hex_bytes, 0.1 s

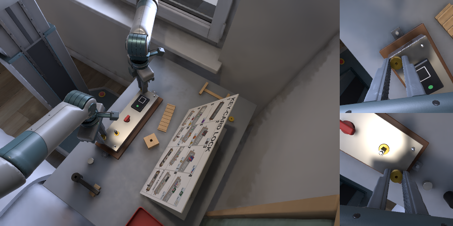R -228 781 285, 0 100 0, -14 0 -99, 23. L -81 781 521, 0 100 1, 55 1 -83, 23. Base. Camera 852, 5 89 45, 100 -5 0

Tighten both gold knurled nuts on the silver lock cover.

7FE7F57FF8007FEAA4DE4800800800802800A78DD4800800800
